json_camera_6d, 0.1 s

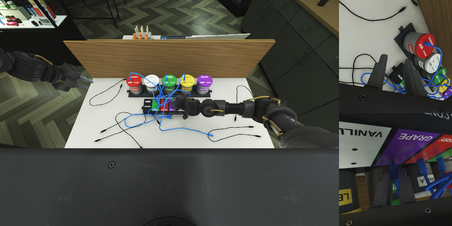R 26 -91 761, -45 -30 84, -84 47 -28, 12. L -415 -149 574, 26 1 97, 69 -70 -18, 28. Base. Head 0 63. Camera 708, 0 -46 -89
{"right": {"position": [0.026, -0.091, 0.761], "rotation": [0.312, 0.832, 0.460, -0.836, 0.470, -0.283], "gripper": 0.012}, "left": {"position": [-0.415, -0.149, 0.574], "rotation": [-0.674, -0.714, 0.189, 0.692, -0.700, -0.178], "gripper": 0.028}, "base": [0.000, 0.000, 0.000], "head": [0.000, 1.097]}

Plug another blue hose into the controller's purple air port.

{"right": {"position": [0.029, -0.089, 0.765], "rotation": [0.316, 0.833, 0.454, -0.838, 0.470, -0.278], "gripper": 0.000}, "left": {"position": [-0.415, -0.149, 0.575], "rotation": [-0.674, -0.714, 0.189, 0.692, -0.700, -0.178], "gripper": 0.028}, "base": [0.000, 0.000, 0.000], "head": [0.000, 1.097]}
